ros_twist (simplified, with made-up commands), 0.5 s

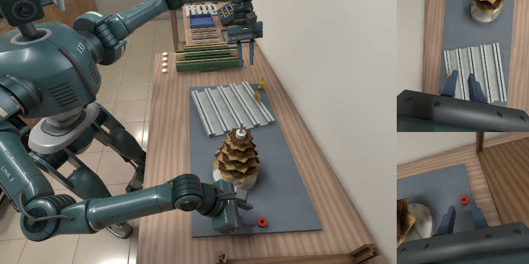R 715 -127 68, 65 31 -69, 44 -90 1, 34. L 571 323 236, 24 -29 -93, -94 -29 -16, 24. Base. Camera 701 -381 635, -29 62 -73, 92 39 -4

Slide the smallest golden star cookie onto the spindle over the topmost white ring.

right_twist: {linear: {x: 0.000, y: 0.000, z: 0.000}, angular: {x: 0.00, y: 0.00, z: 0.00}}
right_gripper: {position: 0.034}
left_twist: {linear: {x: 0.065, y: 0.132, z: -0.183}, angular: {x: -0.29, y: 0.14, z: 0.55}}
left_gripper: {position: 0.024}
cmd_vel: {linear: {x: 0.000, y: 0.000}, angular: {z: 0.000}}
